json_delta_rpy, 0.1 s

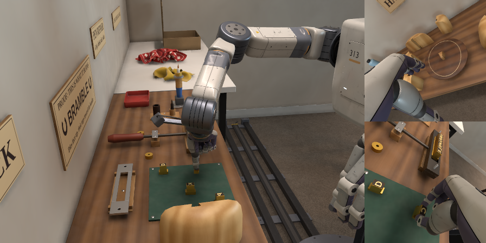R 569 -93 50, 0 0 -100, -38 -92 0, 6, tips 15 31 124, 16 60 125, 6 44 70, -10 40 62, -21 40 56. L 490 400 271, 0 0 -100, -100 0 0, 96, tips 15 12 123, 21 -106 124, 4 -106 125, -13 -107 122, -28 -104 102. Base. Camera 818 654 539, -25 -87 -42, -96 29 -3

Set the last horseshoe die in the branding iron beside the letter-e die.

{"right": {"position": {"x": -1.7, "y": -6.7, "z": 15.0}, "rotation": {"roll": 0.0, "pitch": 0.2, "yaw": -2.2}, "grip": 0.00, "middle": {"middle_x": -0.2, "middle_y": 0.1, "middle_z": -1.5}, "ring": {"ring_x": 0.1, "ring_y": 0.0, "ring_z": -1.5}, "little": {"little_x": -0.9, "little_y": 0.2, "little_z": -0.5}}}
